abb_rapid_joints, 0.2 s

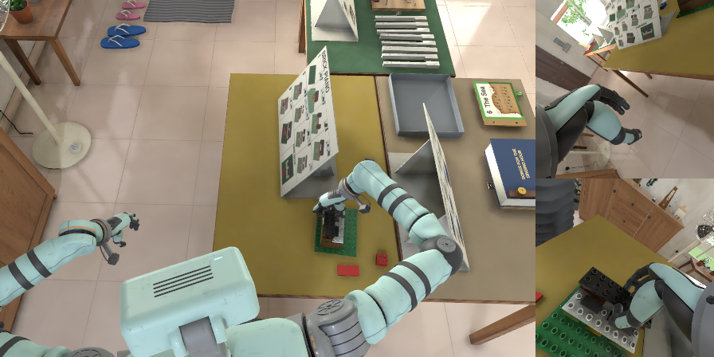R joints 41 79 -44 91 138 -80 -32, 434 -359 866, -24 -3 -97, 35 93 -11, 17, tips 14 16 91, 15 56 92, 5 37 57. L joints 55 79 -47 128 86 -66 50, 447 201 959, 0 0 -100, -82 57 0, 39, tips 12 -13 104, 18 -65 105, 3 -65 105. Torso joints 238. Base. Camera -76 -69 2014, 50 -10 -86, -20 -98 0
T_ROB_R: MoveAbsJ [41.0,79.1,-44.4,90.7,138.3,-80.1,-31.9], vmax, fine, tool0;
T_ROB_R: g_MoveTo 17.3;
T_ROB_R: Set_thumb [13.5,16.3,91.1];
T_ROB_R: Set_index [15.1,55.7,92.1];
T_ROB_R: Set_middle [5.4,36.7,57.2];
T_ROB_L: MoveAbsJ [55.0,78.9,-47.4,128.4,85.6,-66.4,49.9], vmax, fine, tool0;
T_ROB_L: g_MoveTo 38.7;
T_ROB_L: Set_thumb [12.4,-13.5,104.1];
T_ROB_L: Set_index [17.8,-64.6,105.0];
T_ROB_L: Set_middle [3.2,-64.9,105.1];
Set_torso [237.5];
Set_base [0.0,0.0,0.0];

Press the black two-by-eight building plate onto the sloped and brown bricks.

T_ROB_R: MoveAbsJ [41.0,79.3,-44.5,91.4,137.0,-79.4,-31.3], vmax, fine, tool0;
T_ROB_R: g_MoveTo 14.8;
T_ROB_R: Set_thumb [13.5,17.5,90.3];
T_ROB_R: Set_index [15.4,52.7,91.1];
T_ROB_R: Set_middle [5.3,36.7,57.1];
T_ROB_L: g_MoveTo 39.2;
T_ROB_L: Set_thumb [12.6,-13.2,104.1];
T_ROB_L: Set_index [17.8,-65.1,105.0];
T_ROB_L: Set_middle [3.2,-65.7,105.4];
Set_base [0.0,-0.1,0.0];
